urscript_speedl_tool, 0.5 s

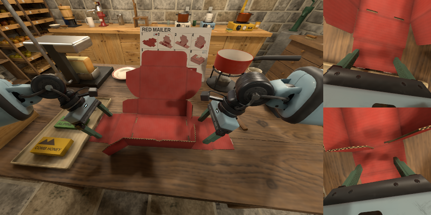R 165 363 231, -33 95 2, 6 0 100, 90. L -242 373 264, 43 90 -3, -6 0 -100, 99. Base. Head 0 46. Camera 391, 0 72 69, 100 0 0

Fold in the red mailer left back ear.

speedl(in_tool([-0.016, 0.001, 0.038, 0.00, 0.02, 0.00]), a=5) # right
rq_move(47) # right
speedl(in_tool([0.024, -0.112, -0.048, -0.02, -0.04, 0.41]), a=5) # left
rq_move(24) # left
set_base([0.000, 0.000, 0.000])
set_head([0.00, 0.00])
